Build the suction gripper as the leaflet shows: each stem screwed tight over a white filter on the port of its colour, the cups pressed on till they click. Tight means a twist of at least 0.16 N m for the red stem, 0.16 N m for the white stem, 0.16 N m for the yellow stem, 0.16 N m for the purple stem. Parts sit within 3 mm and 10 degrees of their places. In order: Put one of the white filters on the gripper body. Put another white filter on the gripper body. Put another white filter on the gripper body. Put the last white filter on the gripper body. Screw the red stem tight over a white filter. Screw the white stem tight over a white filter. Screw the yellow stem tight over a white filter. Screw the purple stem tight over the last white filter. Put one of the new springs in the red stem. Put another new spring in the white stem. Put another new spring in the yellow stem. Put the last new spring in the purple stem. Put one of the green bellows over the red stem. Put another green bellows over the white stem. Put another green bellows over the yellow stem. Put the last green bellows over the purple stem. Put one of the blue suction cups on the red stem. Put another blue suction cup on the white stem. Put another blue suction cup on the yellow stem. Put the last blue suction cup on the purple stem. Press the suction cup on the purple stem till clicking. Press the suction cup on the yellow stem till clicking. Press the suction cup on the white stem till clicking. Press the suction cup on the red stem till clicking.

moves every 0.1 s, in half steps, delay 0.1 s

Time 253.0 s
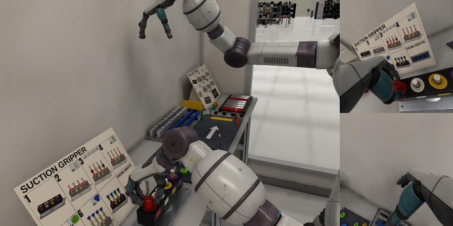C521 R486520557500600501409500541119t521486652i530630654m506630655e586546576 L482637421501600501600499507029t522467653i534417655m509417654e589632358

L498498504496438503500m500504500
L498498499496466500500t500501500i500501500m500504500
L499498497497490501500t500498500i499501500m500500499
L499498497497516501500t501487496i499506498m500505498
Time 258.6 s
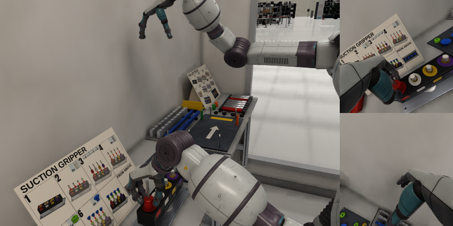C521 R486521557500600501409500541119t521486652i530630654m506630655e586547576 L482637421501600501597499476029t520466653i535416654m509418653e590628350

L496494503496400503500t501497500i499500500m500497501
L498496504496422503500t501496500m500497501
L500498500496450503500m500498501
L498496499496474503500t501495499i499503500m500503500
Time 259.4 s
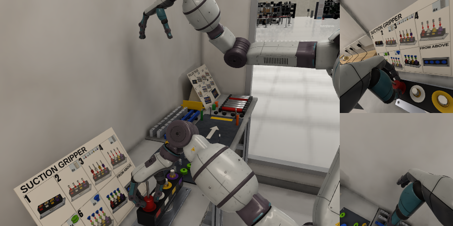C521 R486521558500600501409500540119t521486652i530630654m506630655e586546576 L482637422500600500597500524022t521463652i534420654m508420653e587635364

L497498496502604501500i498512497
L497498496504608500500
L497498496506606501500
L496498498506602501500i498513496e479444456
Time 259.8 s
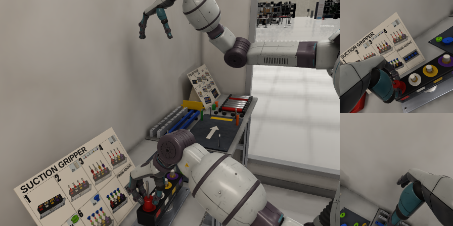C521 R486521557500600501409500540119t521486652i530630654m506630655e586546576 L482637421500600498588499452021t522462653i534420654m509420653e589624346

L498498499504600500500
L497498501504600500500
L498498499504600497500t501479493i499510497m500508497
L500498500504590497500t500492498i500504499m500503499
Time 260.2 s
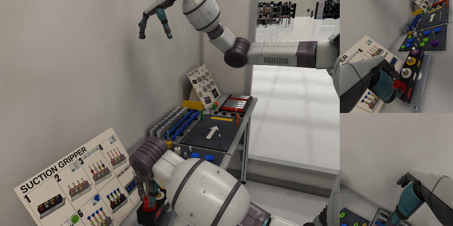C521 R486521557500600501409500541119t521486652i530630654m506630655e586546576 L481637421499600500524500403021t522462652i534420654m509420653e578611342

L499498502503572499500t501500500i500499500m500501500
L502496501500524500500t500501500m500499500
L502498501498472499500
L502500501498430499500t500500499i500499500m500499500e550522471
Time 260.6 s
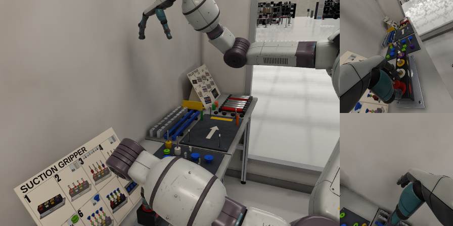C521 R486521558500600501409500540119t521486652i530630654m506630655e586546576 L481637421500600500503500400026t521465653i534418654m509419654e574609344

L503498499500408500500i500498500m500499500e568548484
L503500499500400500500e570556494
L500498500499398502500t501500500m500499499
L497500501498398504500i500501500e547546514
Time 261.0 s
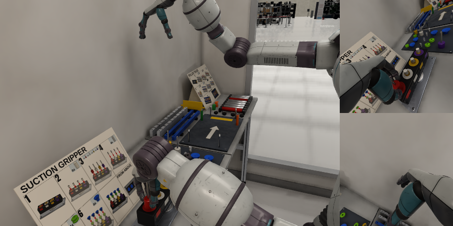C521 R486521557500600501409500541119t521486652i530630654m506630655e586546576 L482637421501600500566499425028t522465652i534416654m509417654e586618342

L499498502498398504500
L500498500498396504500m500501500e517560560
L499498502496390503500t500499500
L498500504496394503500t499503501i500499500m500499501
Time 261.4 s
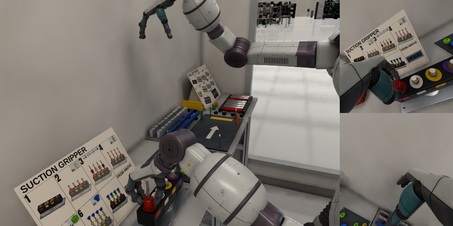C521 R486521557500600501409500541119t521486652i530630654m506630655e586546576 L482637421501600501598499480028t522465652i534417654m509417653e590626349

L498496504496416503500m500502501
L499496502496442503500
L498498499497468501500m500504501
L499498497497492501500m500504500
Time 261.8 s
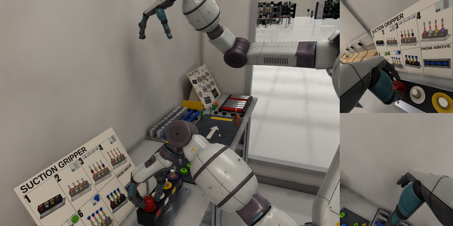C521 R486521558500600501409500541119t521486652i530630654m506630655e586546576 L481637422500600501594500535030t522468653i534416654m509419654e587636366

L499498497497518501500t500496500i500501500m501500500
L501500498497544501500t501485497i499506499m500504498
L501500498500576500500t502475493i498511497m500509496
L499500497503600499500t502472490i498513496m499512494
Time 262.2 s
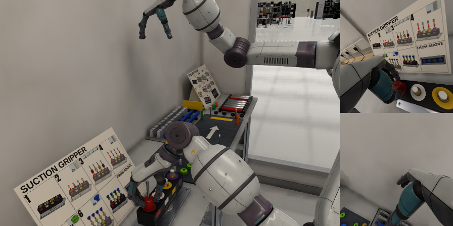C521 R486521558500600501409500540119t521486652i530630654m506630655e586546576 L481637421500600499599500514024t522464653i534419654m509421654e588634362

L499500497504608500500t502474491m499513495
L499498497504608500500t502473491i499512497m499514495
L499498497504604500500t502474491
L498498499504600500500i498513497e467448473
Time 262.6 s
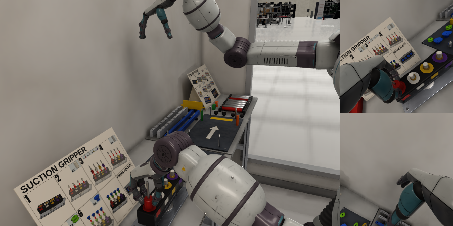C521 R486521557500600501409500541119t521486652i530630654m506630655e586546576 L481637421500600498575499433022t522463653i534419654m508421654e587618342

L498498499504600500500
L498498499505602498500t501475492i498512497m500513495e437452507
L500498500504594497500t500488497i499506499m500506498
L500498500501580498500t501500500i501500500m500500499
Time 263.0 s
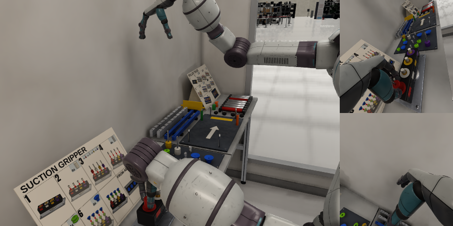C521 R486521558500600501409500541119t521486652i530630654m506630655e586546576 L481637421499600500520500402022t522463653i534419654m508421654e579611341

L500498500501538498500t501501500i500499500m500499500
L502498501501486498500
L503500499498442499500t500500499i500499499m500499500e542516474
L503500499498414499500t500500499i500498500m500498500e564546487
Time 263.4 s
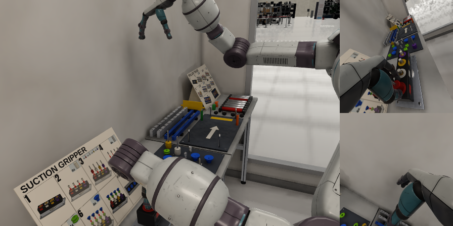C521 R486521558500600501409500540119t521486652i530630654m506630655e586546576 L481637421500600500513500401026t522465653i534418654m508419654e576609343

L503500499500402500500t500501500i500498500e571558497
L500500500499398502500
L499500502499398502500i500501500m500501499e550546507
L499498502498398504500
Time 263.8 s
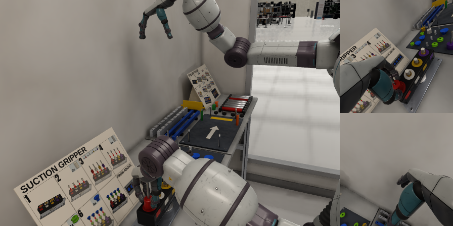C521 R486521558500600501409500541119t521486652i530630654m506630655e586546576 L481637421501600500569499427029t522466653i534416654m508417654e585617342

L500500500496396503500m500499500e521558553
L499498502496392503500m500499500
L498498504496392503500t499500500i500499500m501500501
L498496504496408503500t499496500m501504500
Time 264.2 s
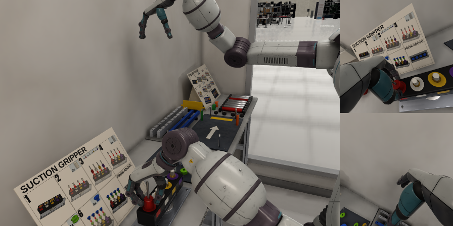C521 R486521557500600501409500541119t521486652i530630654m506630655e586546576 L481637421501600501600499504029t522466653i534417654m509417654e589631357

L498496504496430503500
L500498500497458501500t500501500m500505500
Lt501497500i499502500m500501500
Lt502486496i499507498m499506497
